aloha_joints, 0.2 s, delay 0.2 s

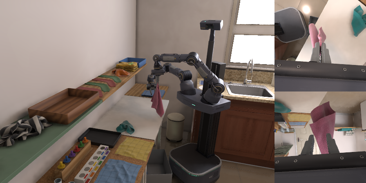R joints -83 -67 -102 111 -26 49 -85, 400 -284 981, 37 80 -47, -91 42 0, 30. L joints -46 59 9 52 -28 92 -54, 451 -159 1136, 6 16 -99, 94 -35 0, 3. Torso joints 593. Base. Camera 1532 1277 1670, -49 -81 -33, -86 51 1
[-0.798, 1.028, 0.166, 0.912, -0.497, 1.598, -0.944, 0.03, -1.453, -1.162, -1.778, 1.937, -0.460, 0.849, -1.486, 0.28, 0.593, 0.000, 0.000, 0.000]

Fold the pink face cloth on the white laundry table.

[-0.798, 1.028, 0.166, 0.911, -0.497, 1.598, -0.946, 0.00, -1.278, -1.176, -1.706, 1.921, -0.416, 0.937, -1.538, 0.28, 0.593, 0.000, 0.000, 0.000]
